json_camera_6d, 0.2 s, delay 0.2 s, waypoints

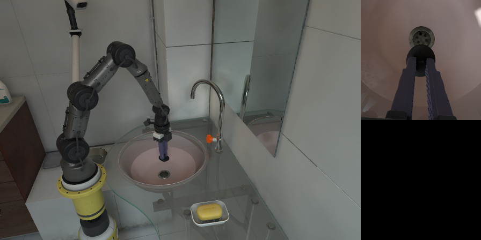R -77 164 1138, 2 87 50, 60 -41 69, 13. Camera 1516, -2 -86 -50
{"arm": {"position": [-0.077, 0.164, 1.138], "rotation": [-0.802, -0.286, 0.525, 0.598, -0.406, 0.691], "gripper": 0.013}}

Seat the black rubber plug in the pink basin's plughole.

{"arm": {"position": [-0.081, 0.170, 1.146], "rotation": [-0.789, -0.295, 0.539, 0.614, -0.403, 0.679], "gripper": 0.012}}
